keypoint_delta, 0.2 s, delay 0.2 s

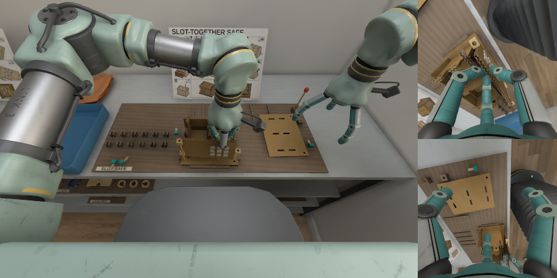R 334 363 325, 0 100 0, -64 0 -77, 134, tips 0 -75 146, 65 37 147, -65 37 146. L 39 404 279, -2 100 -7, -8 -7 -99, 2, tips 0 12 147, 6 -5 145, -6 -5 146. Base. Head 0 54. Camera 560, 0 82 58, 100 0 0

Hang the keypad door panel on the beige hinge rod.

R500500500503500503498500496t500501500i500500500m500500500 L500538500499500505498499496t500487493i486510490m514509490 B500500500
